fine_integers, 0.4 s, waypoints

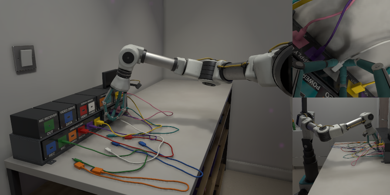R 725 -316 43, 33 0 -94, -24 97 -8, 7, tips 0 -14 199, 8 5 199, -1 6 198. Base. Camera 199 549 393, 37 -89 -25, -93 -38 -1
72516,-31626,4305,-3619,27810,-596,714,0,-1433,19858,819,477,19924,-135,596,19771,0,0,0

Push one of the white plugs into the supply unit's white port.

73358,-31587,4478,-3592,28068,-612,2692,0,967,18958,-2228,-1269,18322,2220,-1302,18371,11,33,4
